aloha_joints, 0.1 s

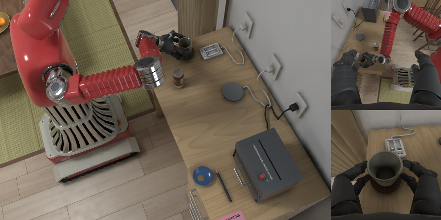R joints 119 20 -124 111 -143 71 26, 657 -75 777, 80 -5 -59, -7 -100 -1, 74, tips 19 -45 147, 18 45 147, -18 45 147, -18 -45 146. L joints 109 30 -44 100 -66 90 -91, 462 19 1153, 3 -74 -67, -99 -9 5, 126, tips 18 74 147, 18 -74 147, -18 -74 147, -18 74 147. Torso joints 244. Camera 276 -1020 2160, 11 43 -90, 93 -36 -6
[1.907, 0.522, -0.761, 1.738, -1.148, 1.563, -1.588, 1.00, 0.018, 0.074, 0.147, 0.018, -0.074, 0.147, -0.018, -0.074, 0.147, -0.018, 0.074, 0.147, 2.069, 0.350, -2.163, 1.931, -2.503, 1.233, 0.454, 0.59, 0.019, -0.045, 0.147, 0.018, 0.045, 0.147, -0.018, 0.045, 0.147, -0.018, -0.045, 0.146, 0.244]

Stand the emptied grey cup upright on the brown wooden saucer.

[1.905, 0.522, -0.760, 1.739, -1.149, 1.563, -1.587, 1.00, 0.018, 0.074, 0.147, 0.018, -0.074, 0.147, -0.018, -0.074, 0.147, -0.018, 0.074, 0.147, 2.119, 0.366, -2.139, 1.981, -2.455, 1.259, 0.440, 0.74, 0.019, -0.056, 0.147, 0.018, 0.056, 0.147, -0.018, 0.056, 0.147, -0.018, -0.056, 0.146, 0.244]
